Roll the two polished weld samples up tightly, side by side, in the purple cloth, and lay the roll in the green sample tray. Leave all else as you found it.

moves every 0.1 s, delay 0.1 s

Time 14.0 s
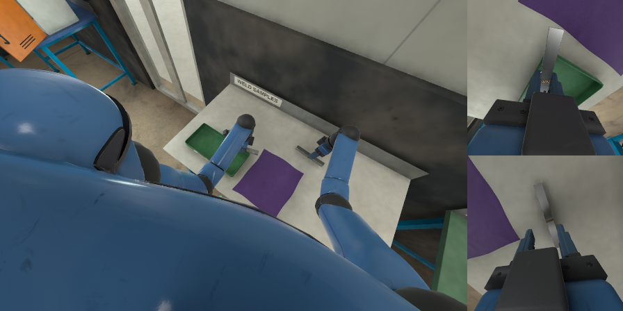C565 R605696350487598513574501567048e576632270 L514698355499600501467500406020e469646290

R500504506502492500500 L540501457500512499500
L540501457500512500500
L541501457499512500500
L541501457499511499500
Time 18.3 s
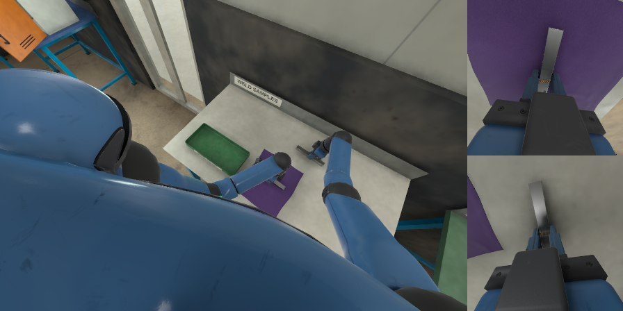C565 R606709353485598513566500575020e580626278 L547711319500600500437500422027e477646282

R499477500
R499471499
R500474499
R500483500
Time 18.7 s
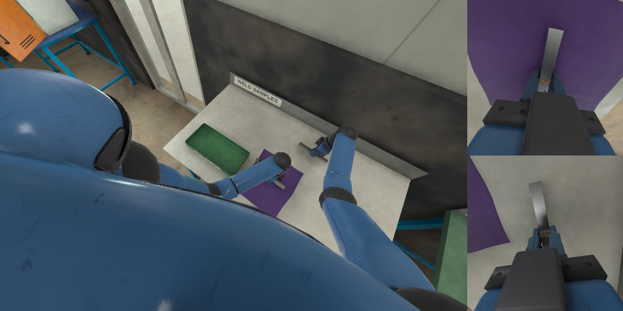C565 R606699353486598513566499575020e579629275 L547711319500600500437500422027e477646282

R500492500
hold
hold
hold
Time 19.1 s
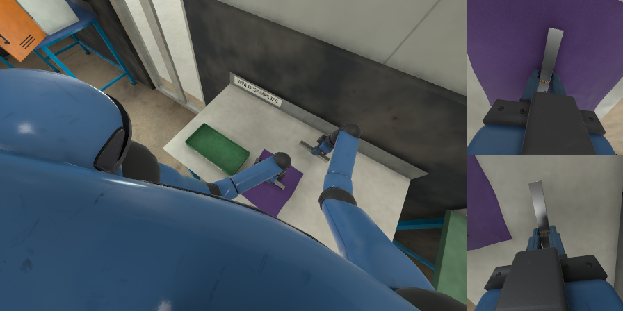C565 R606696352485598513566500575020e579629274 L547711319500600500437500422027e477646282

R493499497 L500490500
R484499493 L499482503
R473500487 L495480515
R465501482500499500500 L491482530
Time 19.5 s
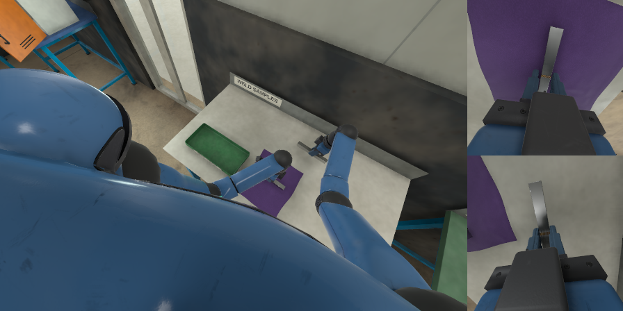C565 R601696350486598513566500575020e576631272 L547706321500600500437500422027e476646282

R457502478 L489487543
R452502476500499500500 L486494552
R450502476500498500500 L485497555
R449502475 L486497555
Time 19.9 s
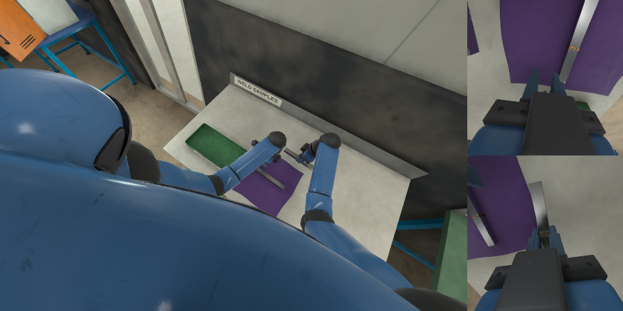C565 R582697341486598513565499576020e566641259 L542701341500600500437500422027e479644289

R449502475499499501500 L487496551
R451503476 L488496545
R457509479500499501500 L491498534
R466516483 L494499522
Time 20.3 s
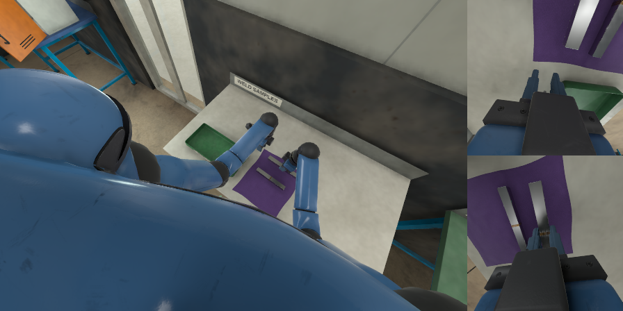C565 R560698330486598512563500577020e557646245 L536700362500600500437500422027e483639301

R481520490 L497499510
R494521496 L500499502
R499517500500499500500
R500512500500499500510
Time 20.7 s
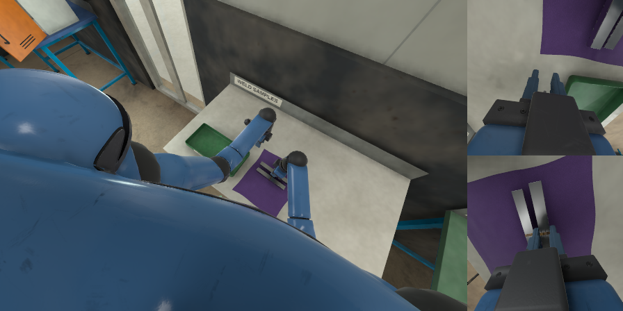C565 R553707326485598512563500578020e555647239 L535700366500600500437500422027e484638305

R500505500500500500507
R500501500
hold
hold
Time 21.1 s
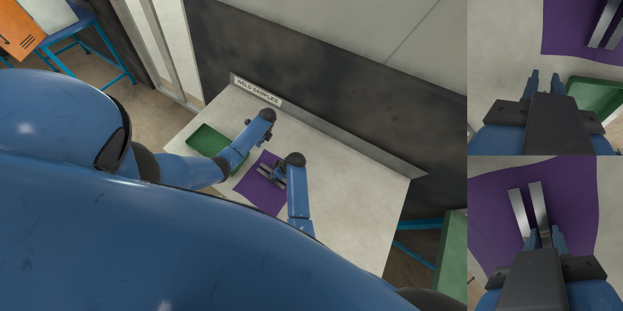C565 R553710326485598512563500578028e555647240 L535700366500600500437500422027e484638305

hold
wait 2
R500492500 L506501496
R503484500 L514504492
R517485503498500497500 L524506486
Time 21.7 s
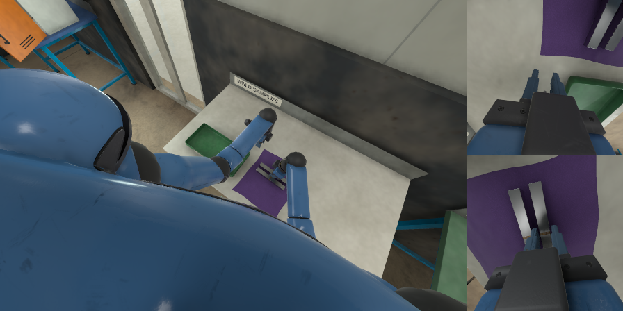C565 R553708326485598512563500578027e555647240 L536700366500600500437500422027e484638304

R532491508496500495500 L532508482
R543496512495500494500 L534513482
R548501513494500493500 L530517484
R546506512494500493500 L518517490
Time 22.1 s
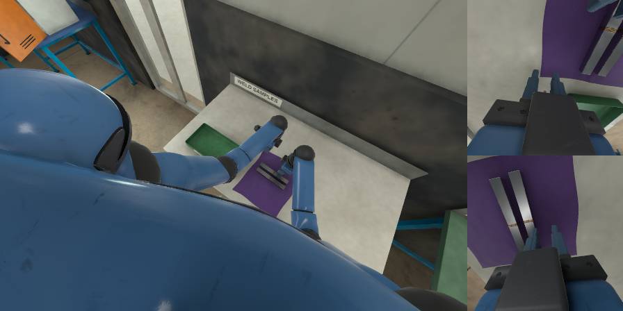C565 R565704330491599507562500578027e557646247 L549704359500600500437500422027e491635305

R539510510495500494500 L506514496
R523512505497500496500 L500508499
R508513501
R501508500
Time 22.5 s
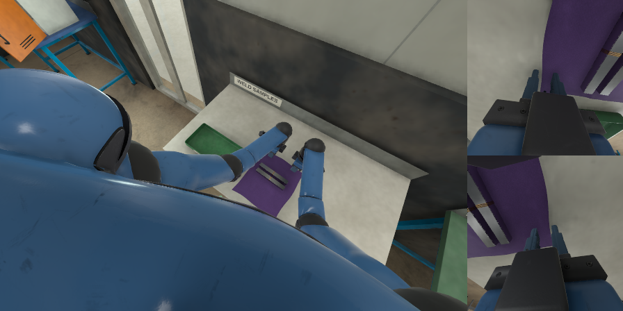C565 R581708334499600500562501578027e562642256 L553711356500600500437500422027e494633305

hold
R500500500
hold
hold
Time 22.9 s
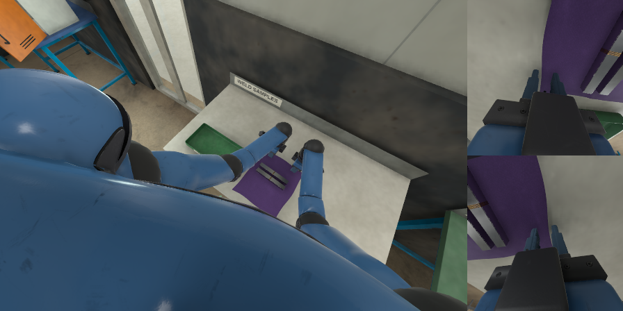C565 R582710334499600500562500578027e562642257 L554710356500600500437500422027e495633305

R499500500500500499500
R499501499 L499501499
R499504499 L499504499
R500507499 L499507499
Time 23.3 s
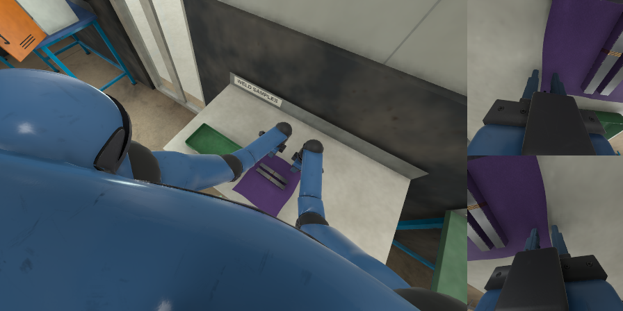C565 R582711334500600500562500578027e562642257 L553711356500600500437500422027e495633305

R500508500 L500507499
R500507500 L500507500
R500509500 L500507500
R500508500 L500506500
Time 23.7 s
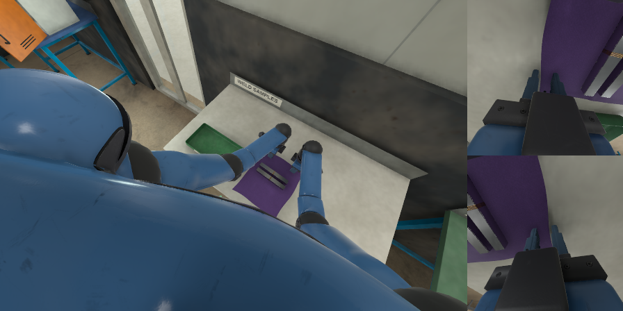C564 R582712335500600500562500578027e563642259 L554712357500600500437501422027e496633306

R500507500
R500506499500500500492 L500505499500500500492
R499505498 L498505498
R498505497500500500486 L498504497500500500486
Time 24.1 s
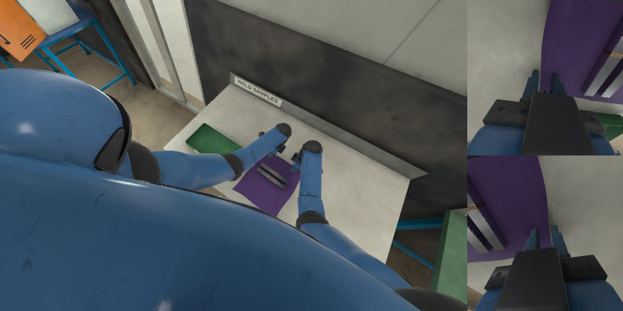C565 R582712334500600500562500578027e562642258 L554712356500600500437500422027e496633306

R498504497 L498504497
R498504498500500500493 L498503498500500500493
R498505497500500500494 L497503497500500500494
R498505497500500500495 L498504497500500500495
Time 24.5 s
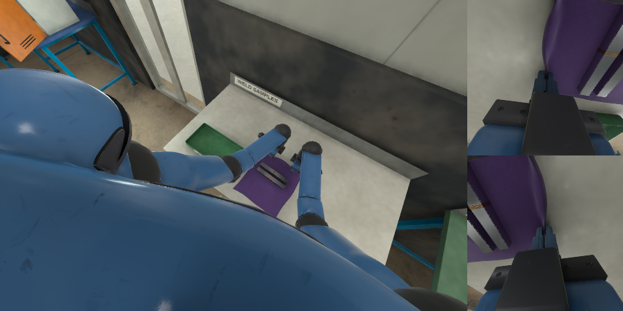C565 R581712333500600500562500578004e562642257 L553712355500600500437500422003e494634304

R497504496 L497504497
R497504496 L497503497
hold
R499505498
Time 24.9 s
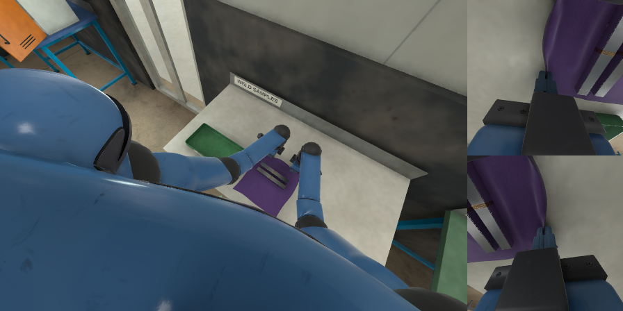C565 R580712332500600500562500578004e561643255 L552712354500600500437501422003e493635303

L499504499
hold
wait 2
R497499495501500499500 L496498496501500499500
R494492491503500498500 L493491492502500498500
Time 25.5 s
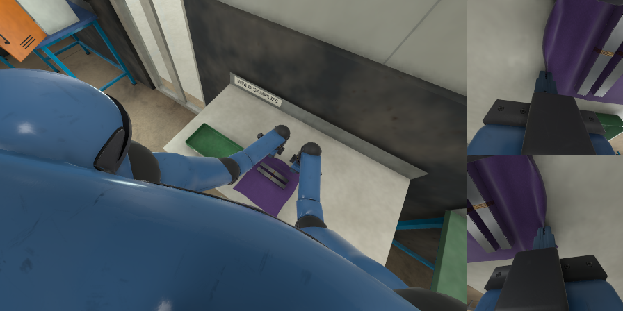C565 R580712332500600500562500578002e561643255 L552712354500600500437501422002e493635303

R490482488505501496500 L491482488504499497500
R487476484506501495500 L488477484506499495500
R484479480508500493500 L484480480508500494500
R482485477510500492500 L481485477510500492500
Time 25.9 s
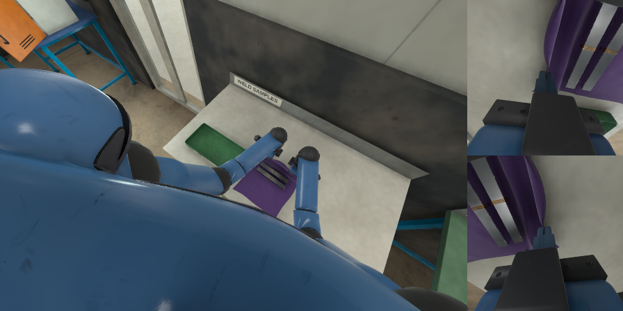C565 R576706326505600507563491577002e557646243 L548705348506600506438508422002e483642293

R480491476511500491500 L481491476512500491500
R480495476512500490500 L481495477512500491500
R481499477513500490500 L482499478513500490500
R483503478513500490500 L483503479513500489500
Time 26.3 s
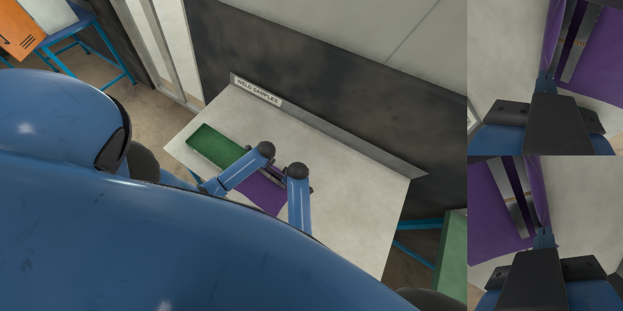C565 R568701316519595523560470574002e553648223 L540701339518596523441529425002e465648278

R484506480513500489500 L484506480513500489500
R485509481513500489500 L485509481514500489500
R487511484513500490500 L487511484514500489500
R489512487513499491500 L489511487513500490500
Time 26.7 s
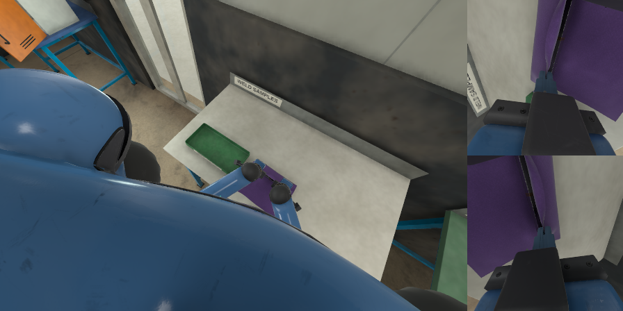C565 R560703307534585541553447566002e558646206 L532703330533585542447553433002e445647265

R492512491511499492500 L493512491510501492500
R496511495508500494516 L497511495508501493516
R499507498504500497500 L498507498
hold
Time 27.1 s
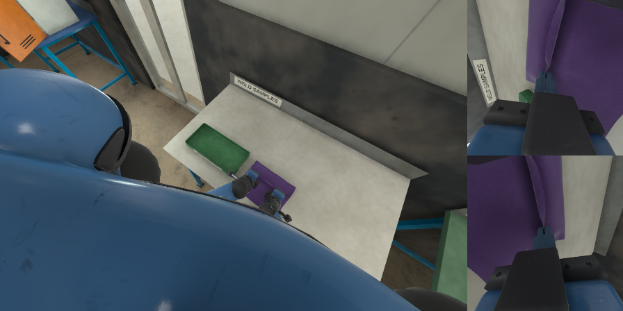C565 R557708303544572554545430556002e564645202 L529708325543572554455569444002e434645262

R500500500
R500500500500500500500
hold
R499500499499500500503 L500499500500500500503
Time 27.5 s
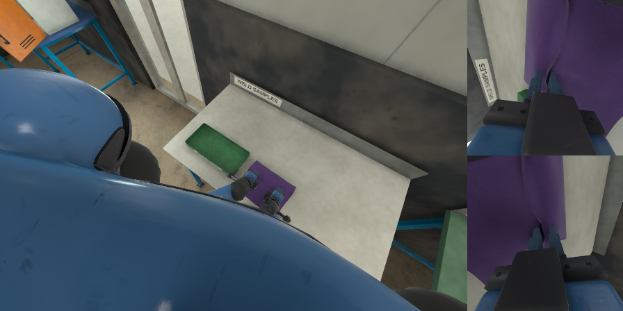C565 R557709303544571555544429555018e565645201 L529708325544571555456570444018e433645261

R496498495496500503500 L497498496496500503500
R493497490492500507504 L492496491491500507504
R490495487488500509500 L489494487489500510500
R488494485486500511500 L488494484487500511500
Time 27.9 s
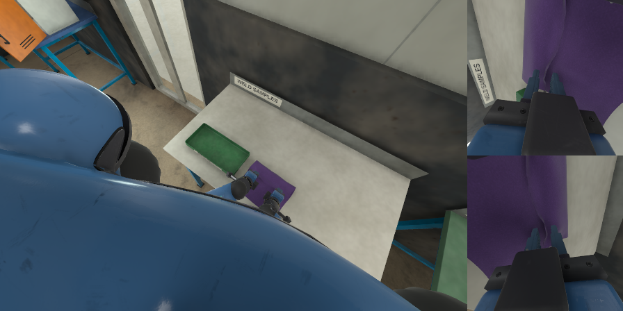C565 R555708300540576551548435559025e565644200 L527707323540577550452564440025e433644261

R487496485486500511500 L488496483486500511500
R486498484487500511500 L486498483486500511500
R486499483487500511500 L485500483486500511500
R486501483486500511500 L485501482486500511500
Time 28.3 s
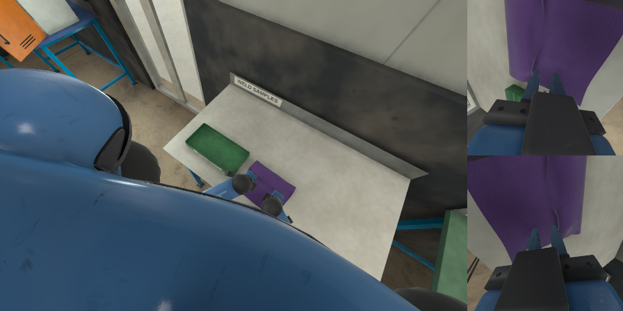C565 R549706294527590533557457570025e563645200 L522705316526591533443542429025e435645261

R486501483486500511500 L485501482486500511500
R486501482486500511500 L485501482486499512500
R486504482486500511500 L485504482486500512500
R487507484487500510500 L486508483487500510500
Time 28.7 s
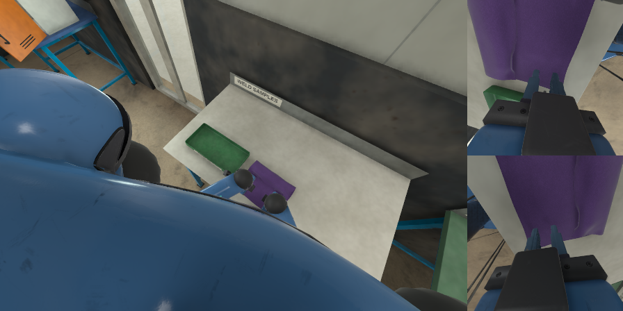C565 R543706286511599513562483577025e561645201 L515706308511599513439517423025e439646262

R492511490492500507500 L491511489491500507500
R497513496496500503500 L496513495
R499509498 L499509498499500501500
hold
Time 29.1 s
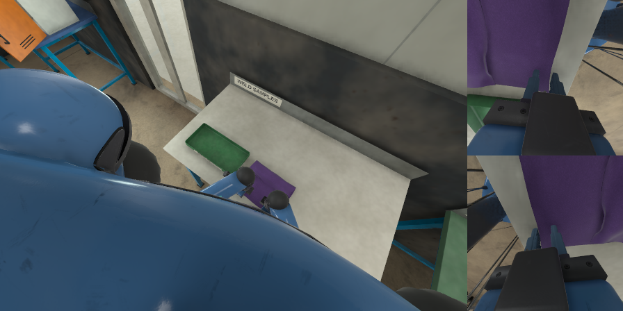C565 R539711281500600500562500578025e559646203 L511710303500600500438500422025e441647263

hold
R500500500
L500500500
R499502499 L500502500
R498505498 L499505500
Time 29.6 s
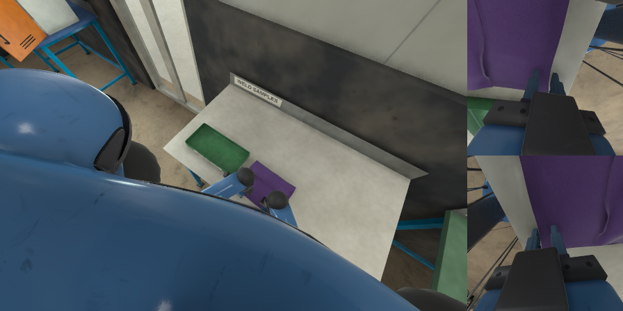C565 R539712281500600500562500578025e559646204 L511711303500600500438500422025e442647263

R499506498 L500505500
R500507498500500500493 L500506500500500500492
R501506499 L500505501
R502504501499500500490 L501504502499500501490
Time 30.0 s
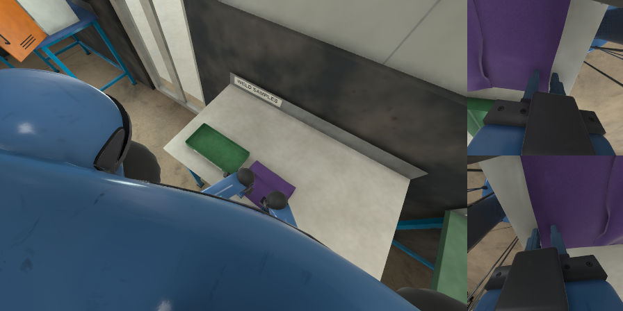C565 R539712281500600501562499578024e559646204 L511712303500600500438500422025e442647264

R502504502 L502503503
R503503503500500500490 L503502504
R504503503500500500492 L502502503499500500493
R503502503500501500494 L502502503500500500493
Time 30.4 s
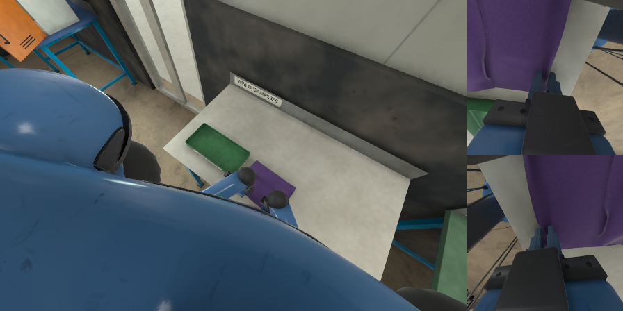C565 R539712281500600500562500578013e559646204 L512712304500600500438500422015e443647264

R503502502 L501502502500500501495
R503502503 L501502503
R502503502
hold
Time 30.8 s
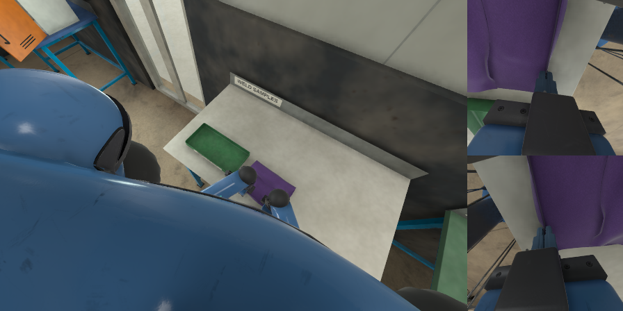C565 R540712283500600500563500578005e558646205 L513712305500600500438500422002e444647265

L500503501
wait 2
R503494503 L502495503
R506485506500499500500 L504485506
R509474511500499500495 L508473511
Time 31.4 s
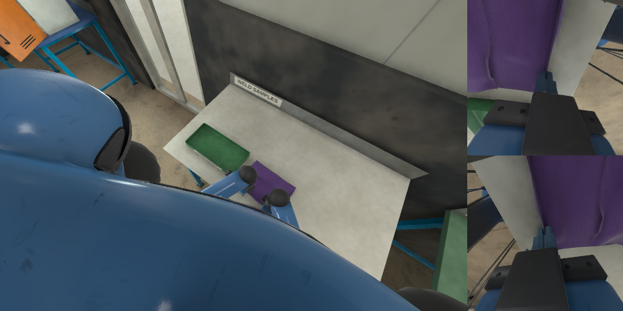C565 R541711283500600500563500578004e558646205 L513711305500600500438499422002e445647265

R511467514 L512466515500499500500
R517467521 L517468521
R522471528 L521472527500500500500
R525477532 L525477532
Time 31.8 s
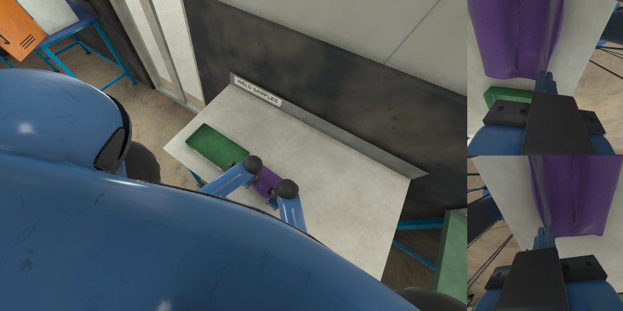C565 R546698290500600500562500578002e555647211 L518698312500600500438500421002e452648269

R527482534 L527482534
R528489536498500501500 L528488535499500502500
R529495536497500501500 L529494536498500502500
R529499536497500502500 L529500536497500502500
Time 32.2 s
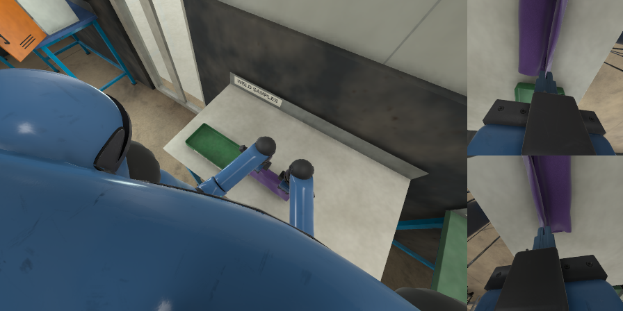C565 R558690304498600499562502578002e554648227 L530690326499600499438498421002e468647280

R527503535497500502500 L528504535496500503500
R524511531496500503500 L525511531496500503500
R521519526495500504500 L521519526496500504500
R516523520496500504500 L515523520496500504500
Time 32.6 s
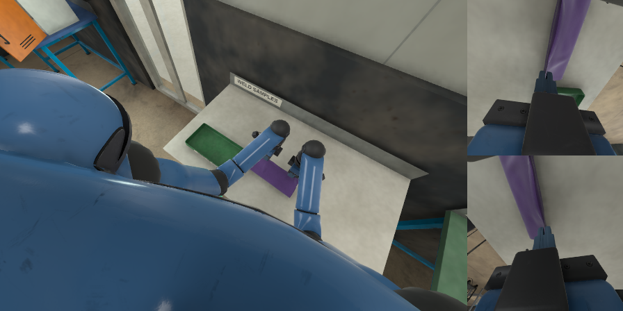C565 R570692319494600492562509578002e558645246 L542692342494600492438490422002e484641295

R511524514496500503500 L511524514496500503500
R507524508497500502500 L506524508497500502500
R503523504498500502500 L503523504498500501500
R502520502 L502520502498500501500
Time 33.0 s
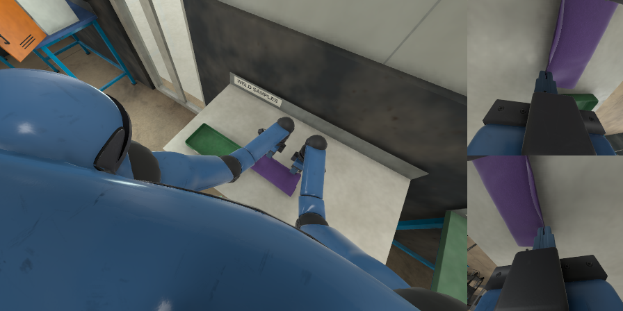C565 R575703326489598486561518577002e562642257 L547703349488598486439482423002e494633305

R502515502499500501518 L502515501499500501518
R501508501 L501508501
L500502500500500500500
R500500500
